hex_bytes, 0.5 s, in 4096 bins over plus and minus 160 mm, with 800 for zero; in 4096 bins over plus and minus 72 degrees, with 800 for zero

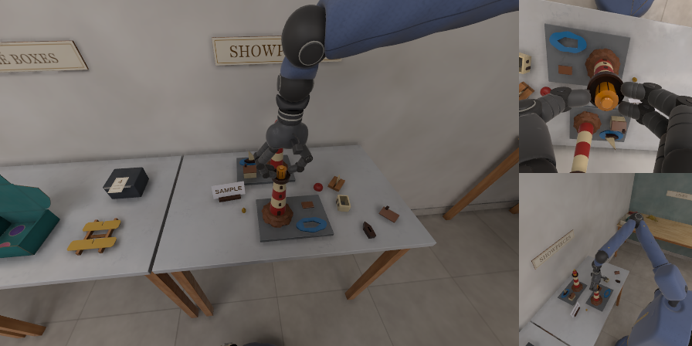R 65 422 442, -4 100 -2, -98 -4 -17, 38, tips 0 -31 158, 15 30 160, -15 29 160. Base. Camera 651, 0 69 72, 100 0 0

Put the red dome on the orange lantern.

78C7CA5E880A7F989CB088007CC80080083E80180083E801800800800
